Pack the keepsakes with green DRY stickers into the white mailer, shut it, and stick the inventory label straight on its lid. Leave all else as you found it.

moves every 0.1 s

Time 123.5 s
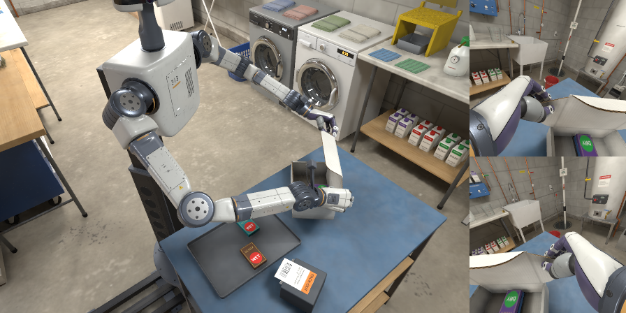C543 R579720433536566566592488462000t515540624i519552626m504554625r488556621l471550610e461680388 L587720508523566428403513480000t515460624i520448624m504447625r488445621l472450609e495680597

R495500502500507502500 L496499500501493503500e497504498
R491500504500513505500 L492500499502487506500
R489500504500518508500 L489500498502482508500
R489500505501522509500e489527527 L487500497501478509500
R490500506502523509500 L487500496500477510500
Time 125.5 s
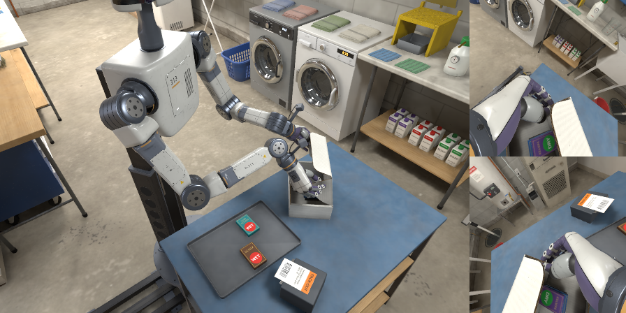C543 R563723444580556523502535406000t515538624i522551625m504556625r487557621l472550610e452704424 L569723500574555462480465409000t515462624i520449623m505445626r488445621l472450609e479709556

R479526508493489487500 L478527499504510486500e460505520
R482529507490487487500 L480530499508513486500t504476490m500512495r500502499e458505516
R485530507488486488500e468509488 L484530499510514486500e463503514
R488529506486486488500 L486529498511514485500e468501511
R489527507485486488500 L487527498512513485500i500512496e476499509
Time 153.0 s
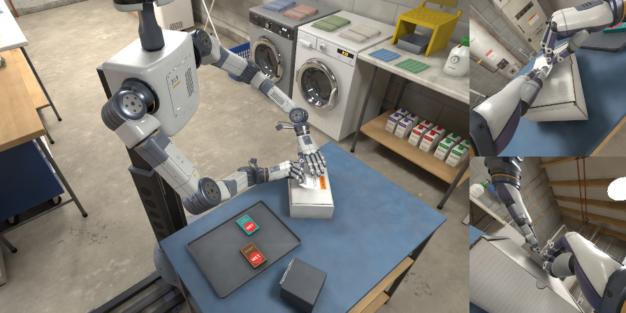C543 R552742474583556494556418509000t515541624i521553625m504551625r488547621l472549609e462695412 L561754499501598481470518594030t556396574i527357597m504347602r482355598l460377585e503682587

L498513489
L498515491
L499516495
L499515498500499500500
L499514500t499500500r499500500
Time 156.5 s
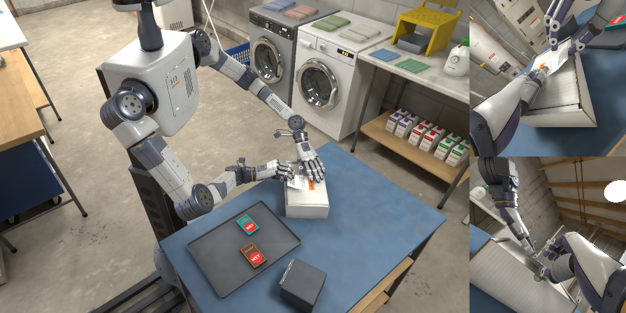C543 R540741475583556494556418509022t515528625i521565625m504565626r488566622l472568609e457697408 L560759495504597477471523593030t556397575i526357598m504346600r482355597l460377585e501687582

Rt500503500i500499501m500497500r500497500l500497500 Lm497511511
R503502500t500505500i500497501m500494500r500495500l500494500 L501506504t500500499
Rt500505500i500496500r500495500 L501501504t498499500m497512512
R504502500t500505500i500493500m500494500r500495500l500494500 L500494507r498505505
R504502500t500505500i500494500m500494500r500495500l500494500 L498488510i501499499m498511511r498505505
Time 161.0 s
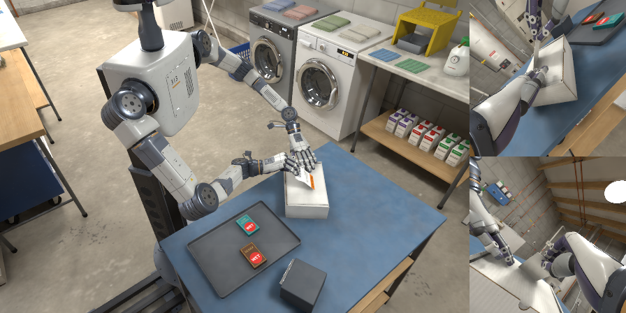C543 R547731474583556494556418509000t515541624i520552626m504551625r488547622l472549610e460693405 L554758510503598479470521593030t556396574i527357597m504346601r482355598l460377585e495682595

R507488499 Lm501508509
R509486498
R512486498 Lm500508508
R515489498
R517494499 Lr500503504
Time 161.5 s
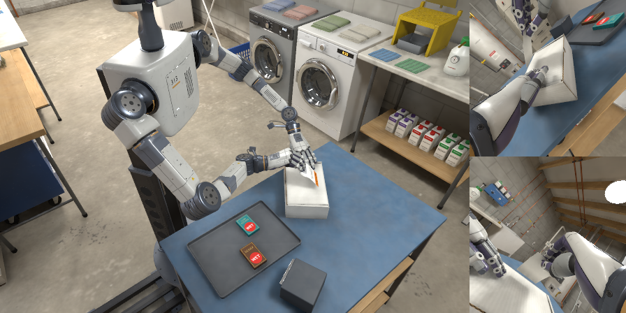C543 R552725474583556494556418509000t515541624i520552626m504551625r488547622l472549610e463690404 L554758510503598479470521593030t556396574i527357597m504346601r483356598l460377585e495682595

R516498499t500512496i500490497 Lm501509509
R513501499
R507502500 Lr500503503
Lr500502502
R501501500i499492497
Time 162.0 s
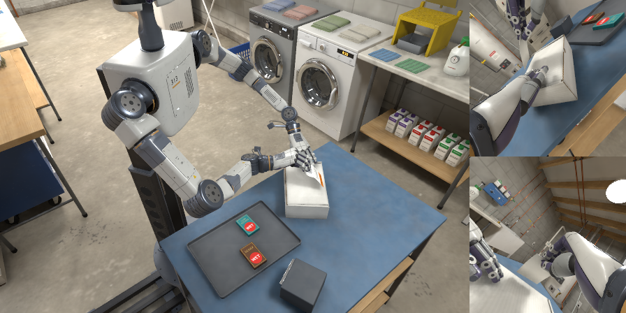C543 R556725473583556494556418509000t515540624i521551626m504551625r488547622l472549610e465690406 L554758510503598478470521593029t556396574i527357597m505347602r482356598l460377585e495682595

hold
Lm500509509
R501501500 L499505502
R503502500502501500500 L500501502503502502500
R505505500504502500500e502500505 L501496502503503502500
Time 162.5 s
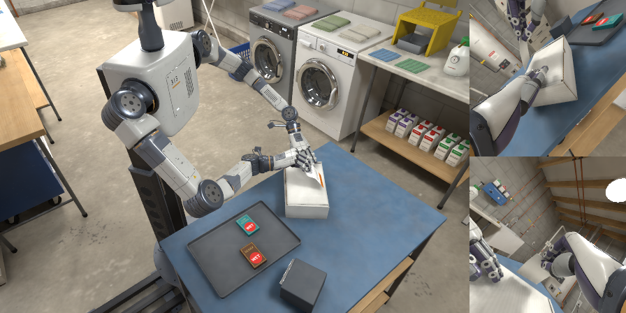C543 R557725473583556494556418507000t515540624i521551626m504551625r488547622l472549610e465690406 L554758510502598479471521593029t556396574i527357597m504348603r482356599l460377585e495681595

R506508500505502500500 L503490502503504502500
R505511500505502500500 L506487502503506501500r501500500
R500515501504501500500 L510488501502508501500r500498498
R495517501 L514490500501510501500m500497497
R489520500 L516492499500511501500m500493493
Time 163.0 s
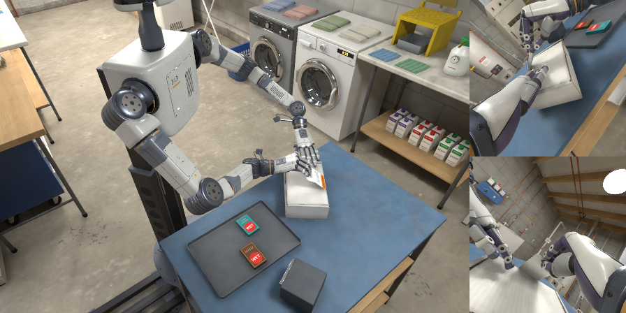C543 R557732474583556496556417501000t515540624i521551626m504551625r488547622l472549610e464692410 L558752511498598481483518597026t556396574i527357597m504353609r482355598l460377585e499679593

R486522501 L516493498500511500500m500492492
R486522501 L514495494500510500500
R487521501 L512497488500509500500
R491516501t501513495i499492496e497504505 L508501482500507500500
R494512501 L506504477500506500500
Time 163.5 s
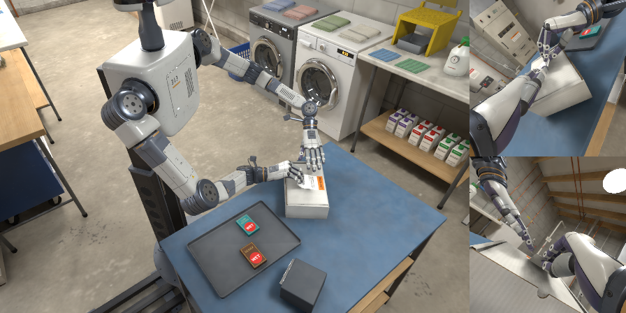C543 R551742474583556496556417501000t515541624i521551626m504551625r488547622l472549610e460696412 L564751506495598482498518598029t556396574i527357597m504347602r482355598l460377585e506681584

R498505500 L503507476
L501510478500502500500
L499513484
L499515488
L500517493
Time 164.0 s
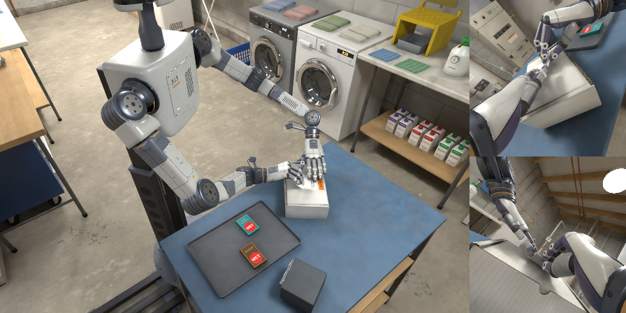C543 R551743474583556496556417501000t515541624i522552625m504551625r488548622l472549610e460696413 L564757497495598482501518598030t556396574i527356597m504346601r482355598l460377585e509685574

L500517496
Rr500497498 L499516499r500500499
L498515500m499503503
Lr499503503
Lm498504505r499502503
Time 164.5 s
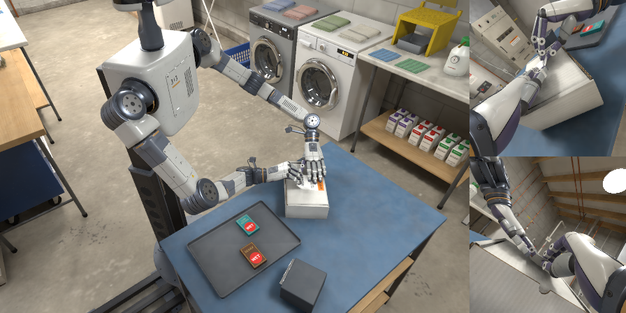C543 R551743474583556496556417501000t515540624i521551625m504551625r487547621l472549610e460696413 L565760496496597477501523597033t556396574i527353592m505343596r483352593l460377585e508688571

Lm498506508
Li499505506m498507509r499503504
Rt502512496i499493497m500496498 L499509500r499505507
Rt501505498i499497499m500498499r500499500 Li500506507r499506507
R501500500t500499500i500501500m500501500r500501500 Li500506507m498508509r498506507
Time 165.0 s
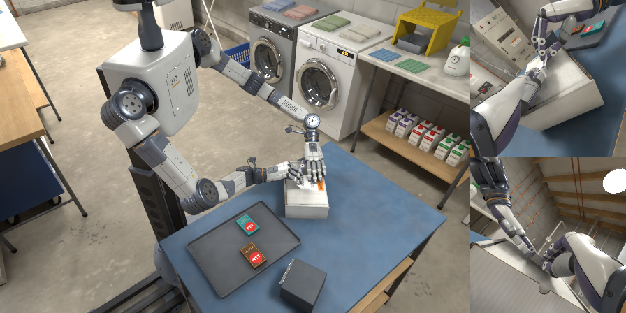C543 R551743474583556496556417501000t515540624i521552625m504551625r487547621l472549610e460696413 L565760496496597476501524597032t556396574i527354593m505343598r483352594l460377585e508688571

R502499500t500497500i500503500m500503500r500503500l500503500 Li500506507m497509510
R503499500t500496500i501505500m500505500r500503499l500505500 Li499506507m497509510r498507507
R503498500t500488500i500515501m500515500r499516500l499516501 Li499506507m497509510r499507508
Rt500488499i500512500m500512500r500515500l500517500 Li499506507m497510511r499508508
R502498499t500489499m500509500r500511500l500513500 Li499506507
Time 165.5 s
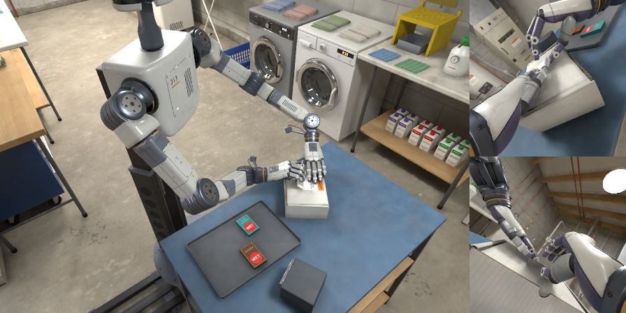C543 R551742474583556496556417501025t515525625i521565625m504564625r487562621l472565610e461696413 L565759495496597476501524597030t556396574i527357597m505345600r482354596l460377585e508688571

R502499499t500493498r501507501l501506499 Lm497510511r499508508
Rt500497499 Lm497510511
R501500499t500500499 Lm497511511r499508508
Rt500502500 Lr499508509
Rt500503500
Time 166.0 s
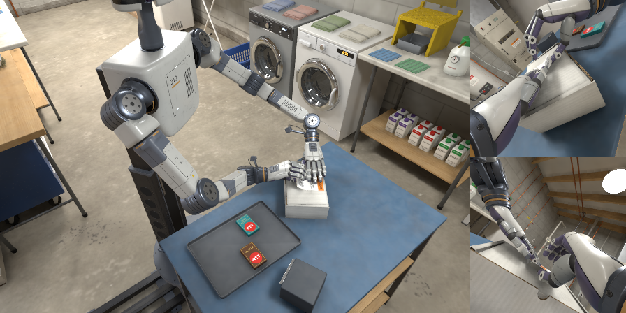C543 R552741474583556496556417501030t515521624i521566625m504566625r487566622l473569609e461696413 L565759495496597476502525597029t556396574i527358598m504346601r482355597l460377585e508688571

Rt500504500 Li500504504m498511511
R501501500t499504500
Rt499504500
Li500503503r500507507
Rt500503500
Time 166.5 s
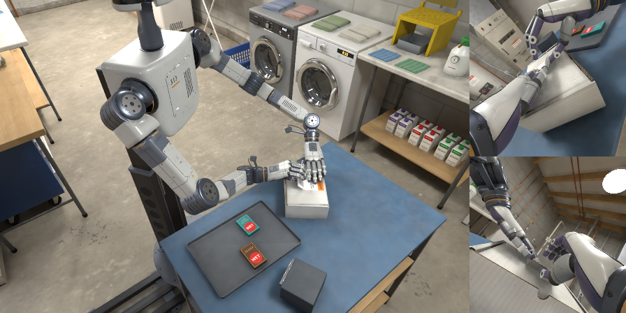C543 R552741474583556496556417501026t515525624i521566625m504566625r487566622l473569609e461696413 L565759495497597475502525597029t556396574i527358598m504346601r482355598l460377585e508688571

R502501499
Li500502502
R503501499 Lm497511511
hold
hold
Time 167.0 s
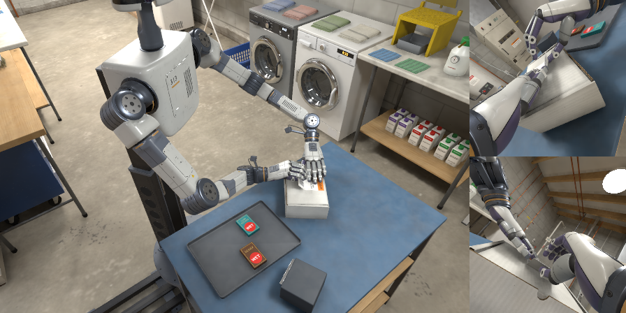C543 R552741474583556496556417501024t515527624i521566625m504566625r487566622l473569609e461696413 L565759495497597476501524597029t556396574i527358598m504346601r482355598l460377585e508688571

Rt500500501 Li500502502
R501502500t500499501 Li500501502m497512512
R500502500
R498502500 Li499501501
R497501500t500499500
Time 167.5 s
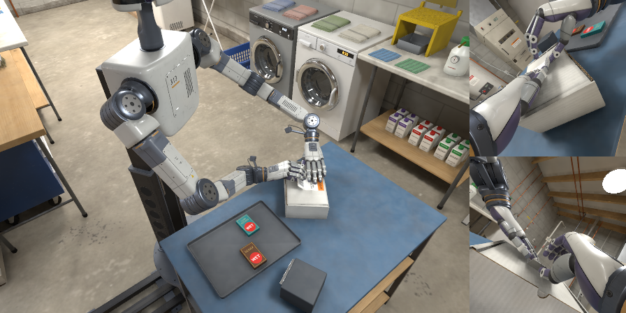C543 R551741474583556496556417501025t515526625i521566625m504566625r487566622l473569609e460696413 L565759495497597476502524597030t556396574i527357598m504346601r482355597l460377585e508688571

R496501500 Li499504503
R495500500 Li500501501
R501501500t499501499 L501501500500500500500m497513513
R503500500t499502499 Li500501501
Li500500499
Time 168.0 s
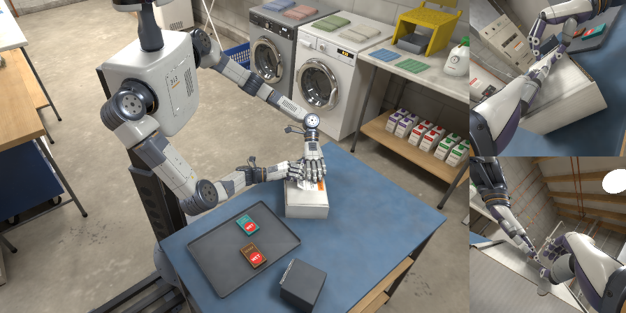C543 R551741474583556496556417501025t515526624i521566625m504566625r487566622l473569609e460696412 L565758495497596472502528596026t556396574i526358599m503351607r482360602l460377585e507689571

Rt500501500 Li500499499m499510509
Lm499509508r500502502
Li500499499m499508508
Lm499508507r500501501
R502501499500500502500 L501506502504499501500
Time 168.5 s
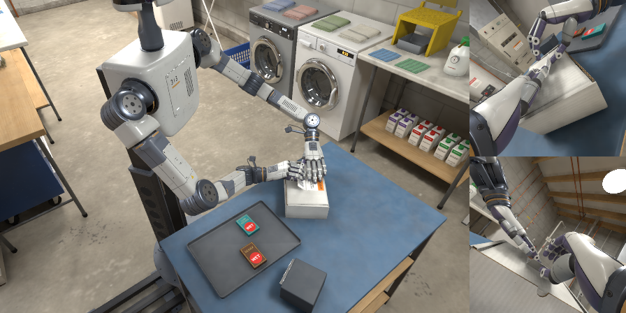C543 R551741474583556496556417501024t515527624i521566625m504566625r487566622l473569609e460696412 L565758495497596473502527596027t556396574i527357597m504351607r483360602l460377585e507689571

R502500499500500505500 L500507502506499502500m499507506r500499500
R503500499501500509500 L500508503508499502500m499506505r500499499
R504501499501500512500 L500510504509499502500m499505505
R504501499501500515500 L500511504510499502500m499505505r499500500
R503501499501500516500 L499512503510499502500m498505505r499500499
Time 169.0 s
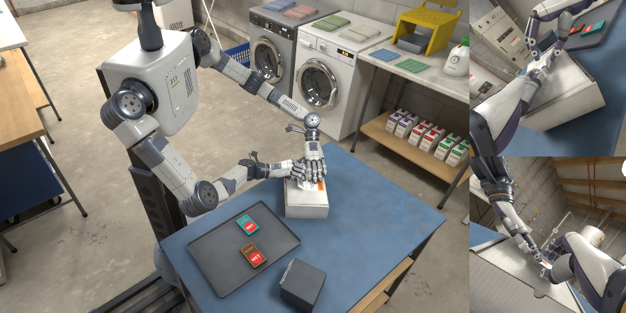C543 R551742474571571497571429500024t515527624i521566625m504566625r487566622l473569609e460694409 L565759496497598479501521598030t556396574i527357597m506346601r483355597l460377585e508688571

R502501500502500516500 L499513502r498501500
R502501499502500516500e508491493 Li500501501m497508509r498505505
R501501499501500516500 Lm497509510r498503502
R500502499501500515500 L500511501i500501502m497510511r498506505
R499502500501500514500 Lr497503501
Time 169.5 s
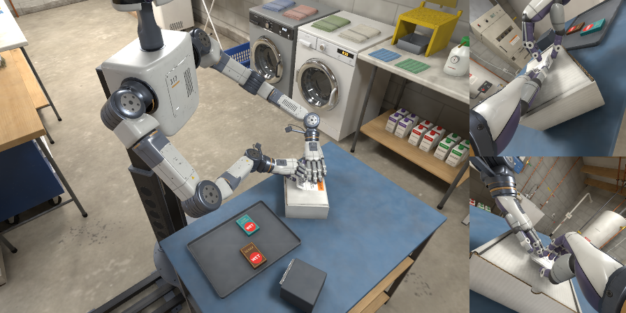C543 R550742474552585498585448498024t515527624i521566625m504566625r487566622l473569609e463690406 L565759496497598479501521598031t556396574i527356596m505344599r484354596l460377585e508688572

R499502500501500514500 Lm496511511r498507505
R499502500501500512500 Lr497505503
R500502500501500509500 Li500500501m496512512r497503501
R500502500501500506500 Lr498503502
Li500502502
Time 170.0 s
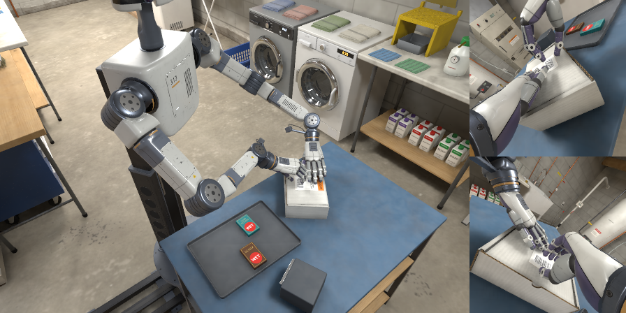C543 R548743474536593500593464498024t515527624i521566625m504566625r487566622l473569609e466688405 L565759496497598479501521598031t556396574i527356596m505344599r481355594l460377585e508688571

Li500504505
Li500501501m496512513r499503504
Li500505504m496512513
Li500501500m496513513r500503504
Li500500499m496514514r500503505
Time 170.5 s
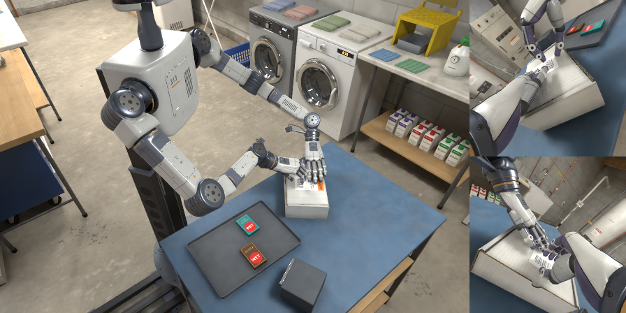C543 R548743474536593500593464498024t515527624i521566625m504566625r487566622l473569609e466688405 L565759496497598479501521598030t556396574i527357598m505345600r481355596l460377585e508688571

R503502499 Li500500498m496514514
R504502499 Li500500498r500503505
Li500500498m495515514
Li500500497
R502501499 Li500499496m495515515
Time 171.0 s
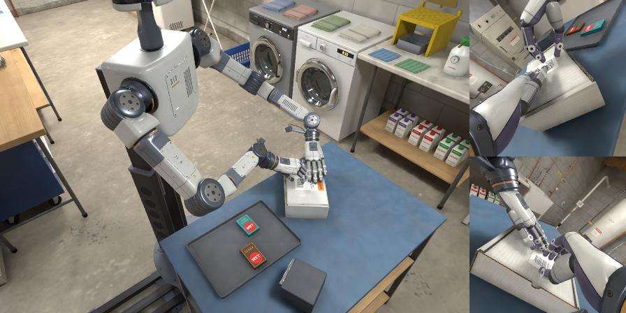C543 R548743474536593500593464497024t515527624i521566625m504566625r487566622l473569609e466688405 L565759496497598478501522598030t556396574i527357597m505346600r482355597l460377585e508688571

Li500501499
R501501499500500499500 Li500499498m495516515r501504505
R498501499499500497500e498501498 Li500499501m495515515
R492501499499501494500e493505497
R485501498499502488500e485511496 Lm495516515
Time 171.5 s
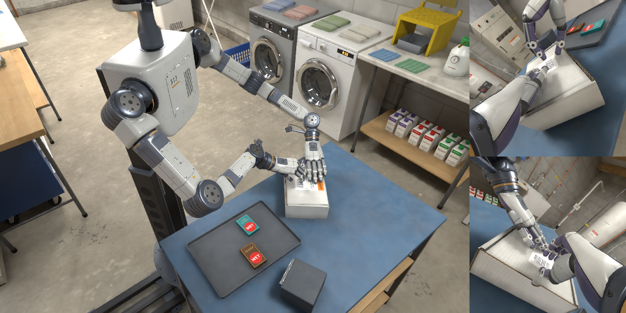C543 R546743474541591499591459497024t515527624i521566625m504566625r487566622l473569609e465688404 L565759496497598479501522598031t556396574i527356596m505345600r482354596l460377585e508688572

R479501498499502484500 Li500501501m495515515r501504504
R475500497499502481500 Li500501501
R474499498499502480500 Lm495516515r501504505
R474501497499502479500 Lm494516515r501505506
R476503496499500480500e481511500
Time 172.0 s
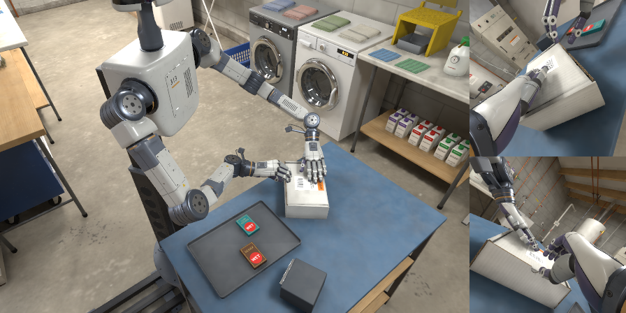C543 R534741473569572495572431496024t515527624i521566625m504566625r487566622l473569609e453697403 L565759496497598478501522598030t556396574i527356597m505345601r482354597l460377585e508688572

R478509492500496482500e485505494 Lm494517515
R481515488500492485500 Lm495517515r501505505
R487524486500490489500 L499512502m495518515
R495529486500490493500
R504529489500493497500 L497511503508499503500m495518515
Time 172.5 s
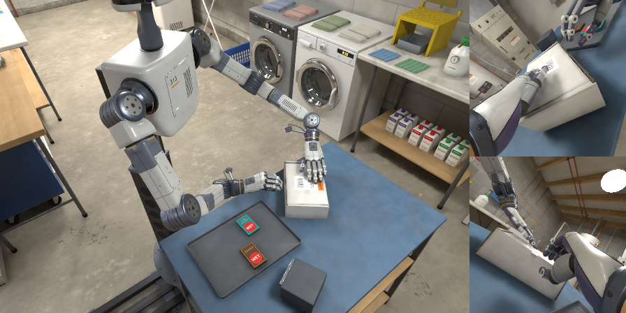C543 R527750467583556506556417504024t515527624i521566625m504566625r487566622l473569609e447698400 L565758496497598478501522598029t556396574i527357597m504347601r482355598l460377585e508688572

R510525493500496499500 L494510504m495517515
R512517497 L488509504r502504504
R510510499 L482509505507498502500
L476509505507497502500m499517515
R502502500r500501500 L472510505506497502500m504517516r502504504
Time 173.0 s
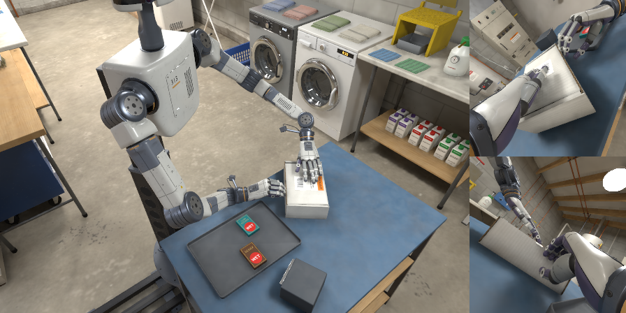C543 R531756466583556507555417505024t515527624i521566625m504565625r487566622l473569609e449699403 L559758496497598480496520598029t556396574i527357597m495348602r482356598l460377585e505687577

Rm500502501 L470510505506497502500m507518517
L471511505505497502500m508518517
L471511504505498502500m509517516
Rr500502500 L473511504505499503500m510516515r502503504e495494513
Rm501502501 L478510504506500503500m510516515
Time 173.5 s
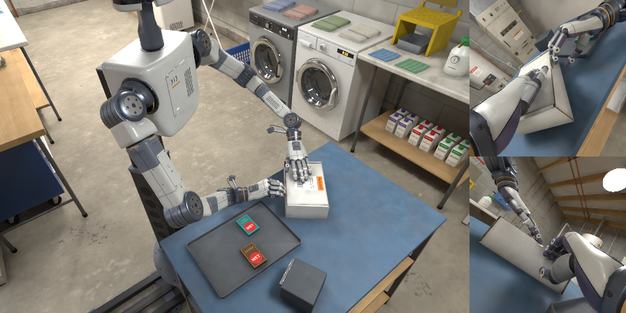C543 R531756466583556507555417505024t515527624i521566625m504565625r487566621l473569609e449699403 L547758497498598480489520597029t556396574i527357597m499348603r483357599l460377585e499686586

Rm501503501 L484510503m509515515r502502503
Lm507515514r501501501
L492510502m508515514
Rm500503501 Lm508515514
Lm509515514r501501501
Lm509515513
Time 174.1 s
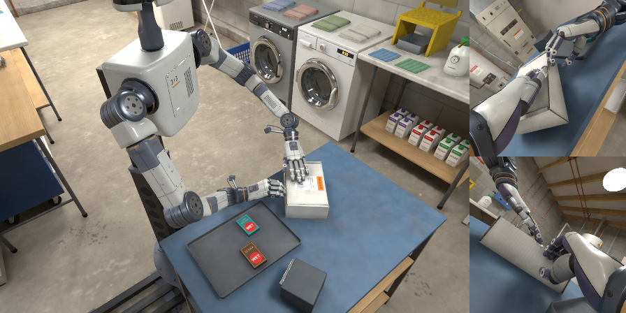C543 R531756466583556507555417505024t515527624i521566625m505566625r487567621l473569609e449699403 L545758497498598480488520597029t556396574i527357597m501347603r483356599l460377585e498685588

Rm499504501 L493509503m510515513r500501501
L490509502505502502500r500501501
L486508502
L482506502r500500501
L482501504505501502500
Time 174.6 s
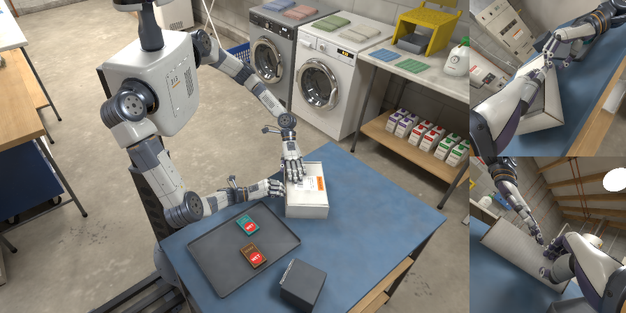C543 R531756466583556507556417505024t515527624i521566625m504566625r487567621l473569609e449699403 L541758497498598480488520597029t556396574i527357597m507348603r483356598l460377585e497685590

L486494504505500501500m504514512
Rr500501501 L491489504505499501500m503512511r500500499
L494488504504499501500m502511509
Rr500500501 L497491503m501504503r500500499
Rr500499500 Lr500501500
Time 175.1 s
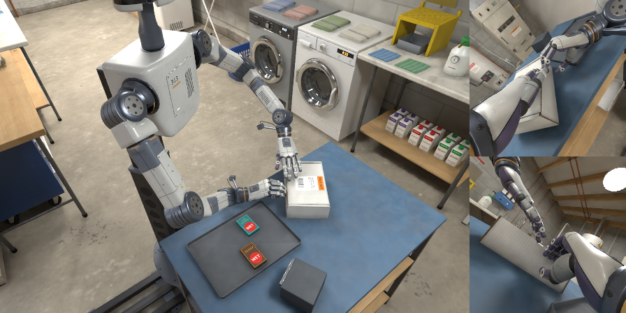C543 R531756466583556507556417505025t515527624i521566625m504567625r487568622l473569609e449699403 L537753499497599484486515598022t556396574i527357597m511361615r483358601l460377585e497680595

Lm495492493r500501500
Rr500499499 L500500499500500500500m494491492r499496495
R500500500m500501501 Lm494490491
R499499500t500493500i500508500m500509500r500507500l500508500 L500499500m497493494
R496496500t500481500i500519500m501518500r500519500l500519500 L499496502500499500500m499495495
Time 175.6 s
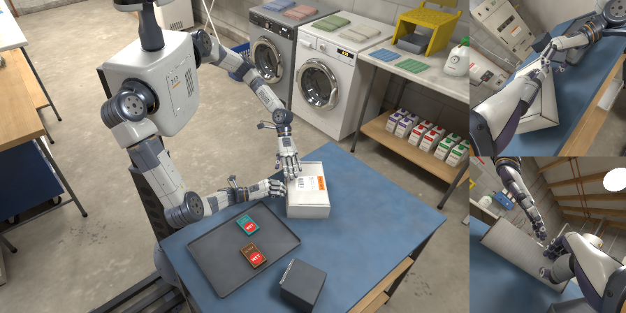C543 R531756466583556507556417505028t515526624i521567625m504569626r487568622l473570609e449699403 L537753499497599484486515598028t556396574i527357597m504349604r483358601l460377585e497680595

R491491499m501520499 L499491505499498499500
R485484497m501520498e495494483 L499483509498496499500r500501500
R480476495500500501500m500509499e492491477 L500476515498495499500r500497496
R480468491500502503500m500498500e490487471 L501472522498494499500
R484462488500503505500m499493501e489484469 L504472529499494499500
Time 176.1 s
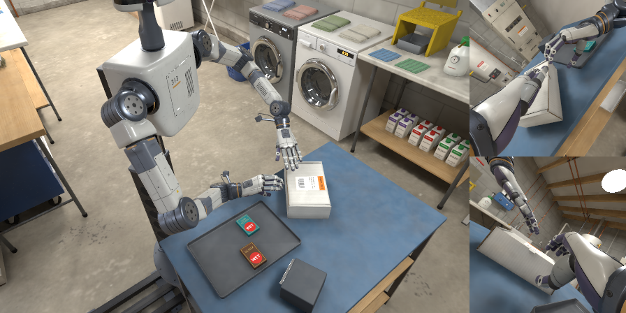C543 R524747464582558507557418505065t515508624i521585625m505591625r487585622l473588609e445695394 L537744504500598482480518596029t556396574i527357597m504347602r483359602l460377585e495673602

R489457484500504507500e490481468 L506473537500495500500
R492455482500504508500e491479469 L508473541500495500500
R493455481500505509500m500499500e492479471 L508474542500495501500
R494460483499504508500e494481476 L507477538500496501500
R496468486499503506500e496485483 L506482530500497500500
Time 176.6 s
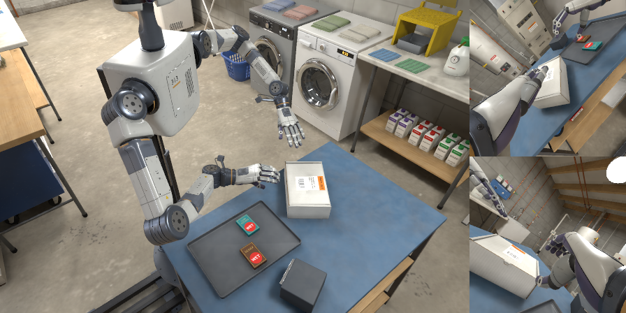C543 R519726456573568501568427501062t515508624i521585625m504586625r487586622l473588609e441686379 L541730523501598481472518594029t556396574i527357597m504346602r483358601l460377585e491653615

R497479491500502504500e498490490 L504489519500498500500
R499490496 L502495509
R500497499
hold
hold
L500500500
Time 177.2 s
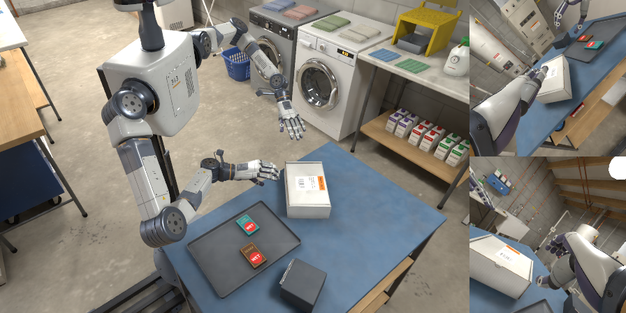C543 R518720453571571500571429500062t515508624i521585625m504586625r487586622l473588609e440683376 L542727529501598481470518594029t556396574i527357597m504346602r483358601l460377585e490648617

hold
hold
R499499501 L501500501
R498499501
hold
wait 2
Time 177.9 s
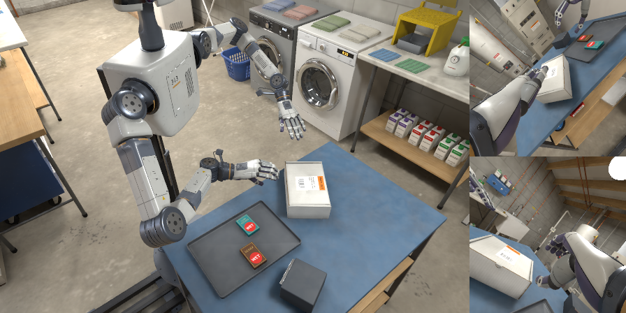C543 R517720453571571500571429500062t515508624i521585625m504586625r487586622l473588609e440683376 L542727529501598481470518594029t556396574i527357597m504346602r483358601l460377585e490648617

hold
hold
hold
hold
hold
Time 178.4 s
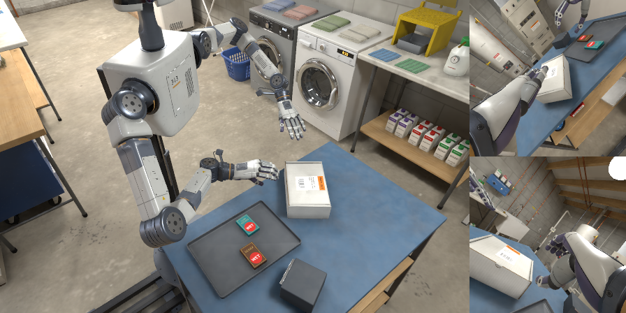C543 R517720453571571500571429500062t515508624i521585625m504586625r487586622l473588609e440683376 L542727529501598482470518594029t556396574i527357597m504346602r483358601l460377585e490648617

done
